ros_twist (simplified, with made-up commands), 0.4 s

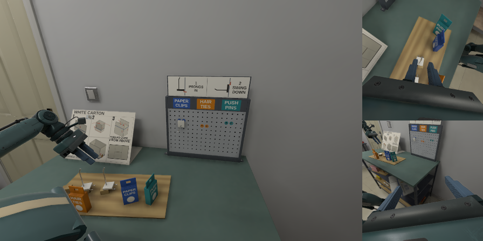R 388 -293 250, 44 85 -28, 89 -38 26, 110. L 257 642 180, 44 -40 -80, -68 -73 -1, 26. Base. Head 39 21. Camera 101 59 529, 72 59 -36, 64 -77 0

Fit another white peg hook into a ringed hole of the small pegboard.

right_twist: {linear: {x: 0.000, y: 0.000, z: 0.000}, angular: {x: 0.00, y: 0.00, z: 0.00}}
right_gripper: {position: 0.110}
left_twist: {linear: {x: 0.040, y: -0.031, z: -0.138}, angular: {x: 0.00, y: 0.00, z: -0.02}}
left_gripper: {position: 0.026}
cmd_vel: {linear: {x: 0.000, y: 0.000}, angular: {z: 0.000}}
head: {pan: 0.00, tilt: 0.00}
